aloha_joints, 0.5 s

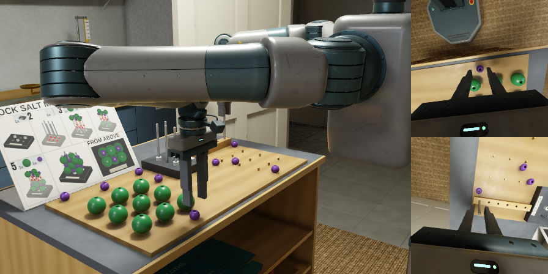R joints 95 40 -99 74 -85 85 -147, 723 -336 146, 0 1 -100, 0 100 1, 29. L joints 94 48 -109 138 -101 77 -89, 412 210 73, 0 0 -100, 0 100 0, 44. Torso joints 749. Base. Camera -219 942 502, 61 -75 -27, -78 -63 -2
[1.639, 0.840, -1.909, 2.407, -1.758, 1.342, -1.561, 0.34, 1.657, 0.704, -1.721, 1.284, -1.480, 1.488, -2.573, 0.22, 0.749, 0.000, 0.000, 0.000]

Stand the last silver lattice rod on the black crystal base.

[1.639, 0.841, -1.909, 2.407, -1.758, 1.342, -1.561, 0.34, 1.658, 0.704, -1.721, 1.281, -1.479, 1.491, -2.575, 0.00, 0.749, 0.000, 0.000, 0.000]
